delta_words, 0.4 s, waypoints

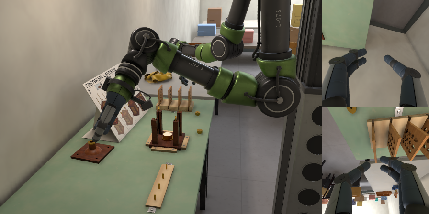R 142 506 1582, 9 91 40, -98 0 22, 22, tips 0 -20 145, 12 19 147, -12 18 146. L -160 336 676, -49 87 -6, -3 -9 -100, 40, tips 0 29 145, 12 -28 146, -12 -28 146. Base. Camera 1441, -1 38 93, 100 3 0

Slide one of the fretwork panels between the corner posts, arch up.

R left 1 down 46 near 1 tipnear 1 open 1t500500500i500501500m500500500 L left 1 close 1t500500500i500500500m500500500 B500500500
